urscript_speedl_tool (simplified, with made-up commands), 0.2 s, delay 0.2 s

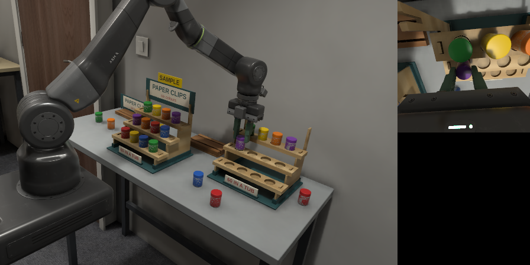R 179 399 954, 0 100 0, 78 0 -63, 32. Base. Camera 1358, 3 38 92, 100 -9 0

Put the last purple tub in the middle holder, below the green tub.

speedl(in_tool([0.002, -0.003, 0.016, 0.00, 0.00, 0.00]), a=5)
rq_move(188)
set_base([0.000, 0.000, 0.00])
